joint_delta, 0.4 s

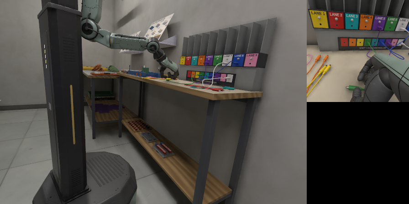R joints 41 -13 102 30 -52 0, 471 -169 866, 33 37 -87, 75 -67 0, 10, tips 22 36 128, 24 77 131, 7 53 89, -13 49 80. Torso joints 791. Base. Camera -310 -827 934, 69 69 -23, 72 -69 7

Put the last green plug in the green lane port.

R492505460510536485500t500500500i500500500m500500500r500500500 B500500500
